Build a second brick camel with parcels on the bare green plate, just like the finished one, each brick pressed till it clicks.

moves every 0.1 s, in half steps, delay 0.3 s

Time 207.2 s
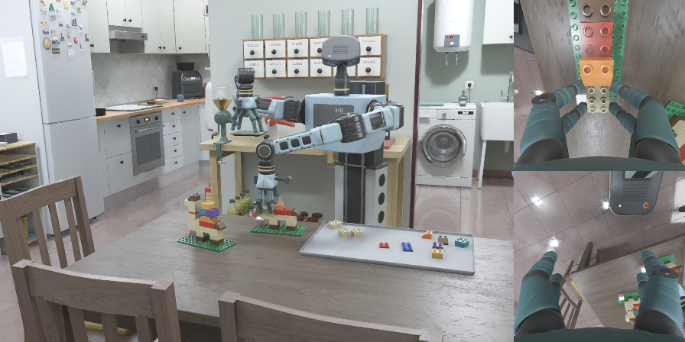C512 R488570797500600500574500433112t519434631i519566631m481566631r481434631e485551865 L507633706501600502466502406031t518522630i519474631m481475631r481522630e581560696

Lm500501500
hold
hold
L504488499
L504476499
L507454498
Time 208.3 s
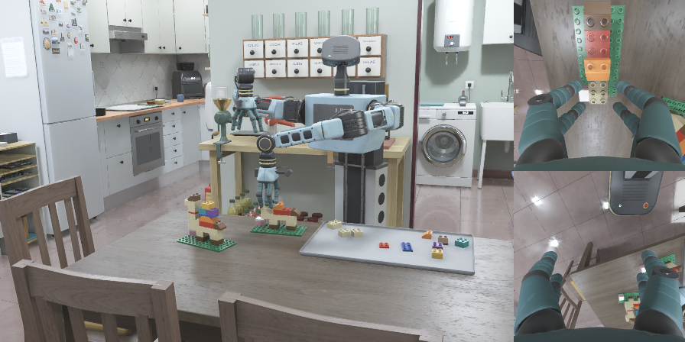C512 R488570797500600500574500433112t519434631i519566631m481566631r481434631e485551865 L509625706501600502468502405042t518529631i519470631m481471631r481529631e582556694

L634500448500462500500
L635516446501462498500
L634530448501464498500
L634540448501464498500
L632550449501464498500
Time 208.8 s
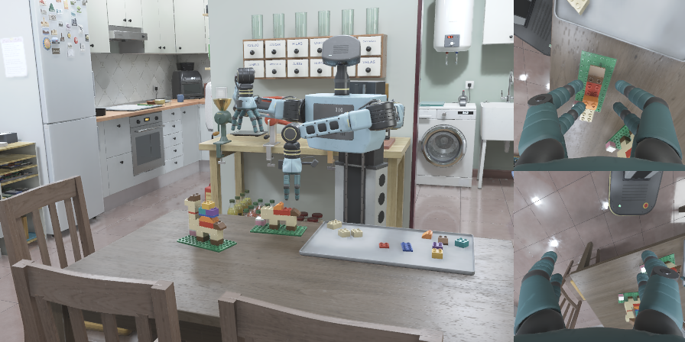C512 R488570797500600500574500433112t519434631i519566631m481566631r481434631e485551865 L535618694499600501495500400042t518529631i519470631m481471631r481529631e609548680

L625556451499464498500
L608560459499466498500
L587558467499470498500e567516507
L559552478501478498500
L535546487501486498500
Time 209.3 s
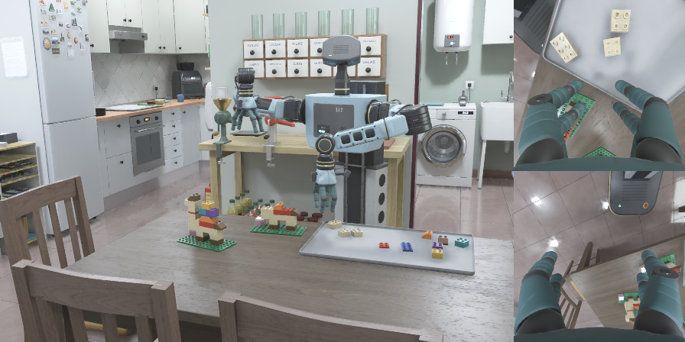C512 R488570797500600500574500433112t519434631i519566631m481566631r481434631e485551865 L559627684499600500519500402042t518529631i519470631m481471631r481529631e631551677

L516534494
L506524500
hold
hold
hold
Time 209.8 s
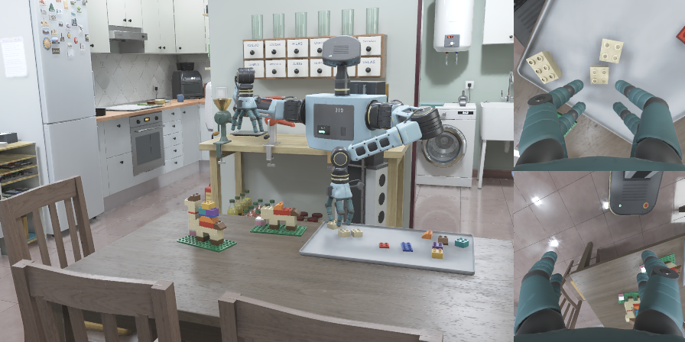C512 R488570797500600500574500433112t519434631i519566631m481566631r481434631e485551865 L569638680500600500532500405042t518529631i519470631m481471631r481529631e640555678

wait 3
L501500502
hold
hold
L501514502
L502528501
L502540501
L502540501
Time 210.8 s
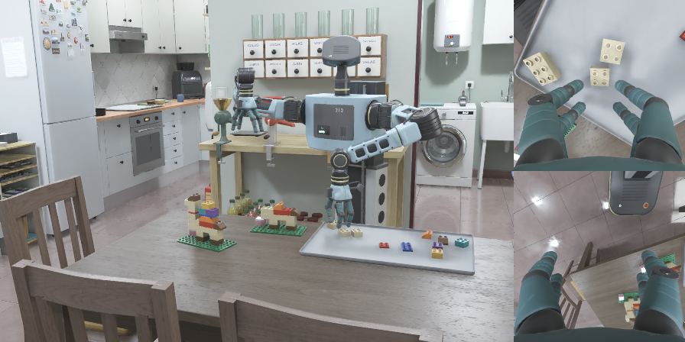C512 R488570797500600500574500433112t519434631i519566631m481566631r481434631e485551865 L569639680500600500532500405042t518529631i519470631m481471631r481529631e640555678

L502534501
L501524502
hold
hold
hold
